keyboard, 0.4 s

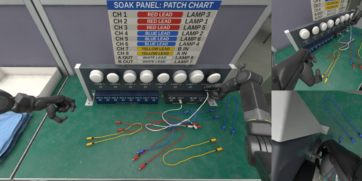R 410 546 511, -75 49 45, 55 83 2, 5, tips 13 33 106, 18 61 108, 7 45 63, -10 43 56, -22 42 51. L -274 458 281, 46 86 -21, -32 -6 -95, 13, tips 17 -27 106, 18 -66 108, 6 -43 75, -10 -40 66, -22 -39 60. Base. Head 0 47. Camera 1485, 0 73 68, 100 0 0

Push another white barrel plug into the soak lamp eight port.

R> s1 z6 thumb 4 -2 1 index 0 2 0 middle 0 -1 9 ring 0 -2 6 little 0 -1 4
